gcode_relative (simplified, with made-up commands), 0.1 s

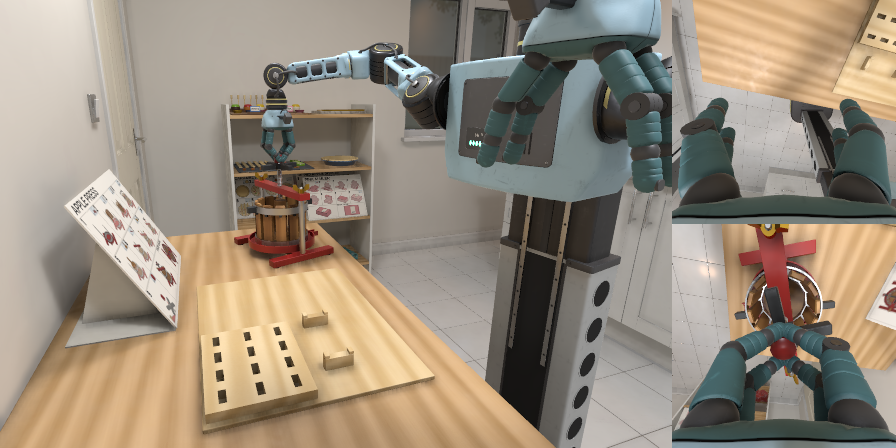R 276 -624 1059, 0 0 -100, 100 -4 0, 0, tips 19 -4 129, 19 4 129, -19 4 129, -19 -4 130. L 410 290 1167, 0 0 -100, 0 -100 0, 112, tips 19 66 131, 19 -66 131, -19 -66 131, -19 66 131. Base. Camera 747 483 1212, -49 -82 -28, -86 51 0

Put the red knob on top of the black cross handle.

T1 G91 G1 X0.0 Y0.0 Z0.0 A0.0 B0.0 C0.0 S17.5
T1 M100 (thumb) -0.1 -2.1 0.3
T1 M100 (index) 0.0 2.5 0.1
T1 M100 (middle) 0.0 2.3 0.2
T1 M100 (ring) 0.0 -2.1 0.5
T2 G91 G1 X0.0 Y-0.3 Z0.1
